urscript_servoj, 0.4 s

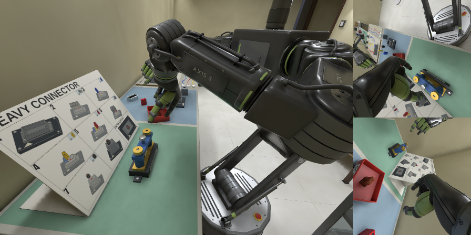R joints 78 82 -81 124 80 -32 -34, 471 -255 175, 58 -5 -81, 32 93 17, 33, tips 15 13 124, 15 80 126, 6 43 74, -10 40 66, -22 39 60. L joints 80 40 -66 97 102 -88 -86, 478 121 189, 43 -5 -90, 67 69 28, 49, tips 15 -3 125, 15 -91 125, 7 -44 74, -10 -41 65, -21 -39 59. Torso joints 387. Base. Camera 552 530 427, -26 -82 -51, -96 28 2
servoj([1.3612, 1.4272, -1.4187, 2.1721, 1.3906, -0.5507, -0.5850]) # right
rq_move(167) # right
set_thumb([0.015, 0.013, 0.124]) # right
set_index([0.015, 0.080, 0.126]) # right
set_middle([0.006, 0.043, 0.074]) # right
set_ring([-0.010, 0.040, 0.066]) # right
set_little([-0.022, 0.039, 0.060]) # right
servoj([1.3959, 0.6956, -1.1440, 1.6947, 1.7835, -1.5323, -1.5077]) # left
rq_move(124) # left
set_thumb([0.015, -0.003, 0.125]) # left
set_index([0.015, -0.091, 0.125]) # left
set_middle([0.007, -0.044, 0.074]) # left
set_ring([-0.010, -0.041, 0.065]) # left
set_little([-0.021, -0.039, 0.059]) # left
set_torso([0.387])
set_base([0.000, 0.000, 0.0000])

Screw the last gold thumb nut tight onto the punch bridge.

servoj([1.3605, 1.4233, -1.4195, 2.1663, 1.3920, -0.5513, -0.5879]) # right
rq_move(166) # right
set_little([-0.022, 0.040, 0.059]) # right
servoj([1.3809, 0.9219, -1.0510, 1.9631, 1.7676, -1.4733, -1.5139]) # left
set_index([0.015, -0.091, 0.126]) # left
set_ring([-0.010, -0.040, 0.066]) # left
set_base([0.000, 0.000, 0.0002])
